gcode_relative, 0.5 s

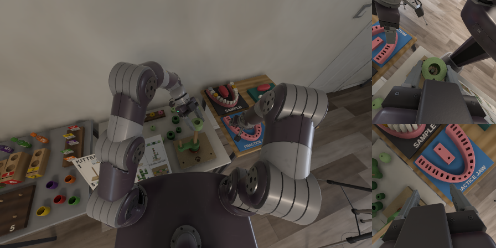R 409 -327 239, 40 -16 -90, -35 -94 1, 78. L 375 -86 334, -50 -47 -73, -68 73 0, 57. Base. Head -4 57. Camera 13 -7 893, 55 -4 -84, -7 -100 0

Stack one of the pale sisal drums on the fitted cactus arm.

T2 G91 G1 X0.3 Y0.1 Z-85.5 A0.0 B0.0 C0.0 S46.7
